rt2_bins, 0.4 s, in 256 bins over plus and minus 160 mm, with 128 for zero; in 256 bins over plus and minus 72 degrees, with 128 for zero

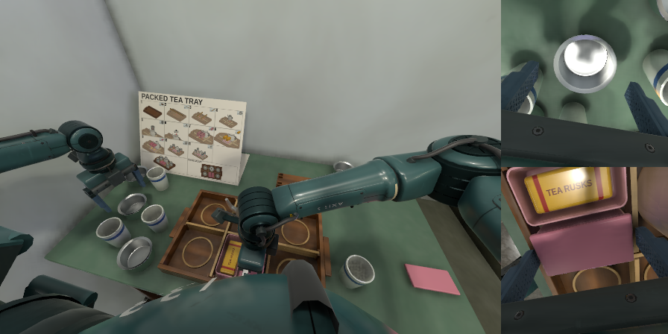R 276 49 64, 0 0 -100, 100 1 0, 110. L 352 468 89, 0 0 -100, 95 -31 0, 99. Base. Camera 110 19 528, 71 17 -69, 24 -97 0

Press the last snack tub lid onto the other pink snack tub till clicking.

0 136 80 150 128 129 107 0 128 128 128 128 128 128 25 128 128 128
